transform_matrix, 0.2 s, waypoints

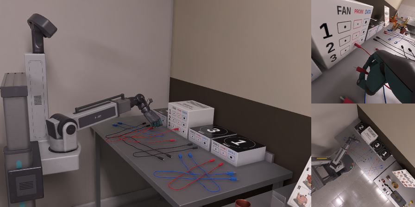R 689 132 37, 36 17 -92, 31 -95 -5, 0, tips 18 36 104, 19 59 104, 7 32 71, -8 28 65, -16 31 57. Base. Camera -127 -1646 683, 40 89 -24, 92 -40 3
matrix: 0.880 0.309 0.360 0.689 0.264 -0.949 0.169 0.132 0.395 -0.054 -0.917 0.037; gripper: 0.000; thumb: 0.018 0.036 0.104; index: 0.019 0.059 0.104; middle: 0.007 0.032 0.071; ring: -0.008 0.028 0.065; little: -0.016 0.031 0.057
base: 0.000 0.000 0.000

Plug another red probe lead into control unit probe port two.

matrix: 0.913 0.118 0.391 0.734 0.088 -0.992 0.094 0.047 0.399 -0.051 -0.915 0.087; thumb: 0.019 0.042 0.100; index: 0.020 0.051 0.100; middle: 0.007 0.033 0.070; ring: -0.008 0.028 0.064
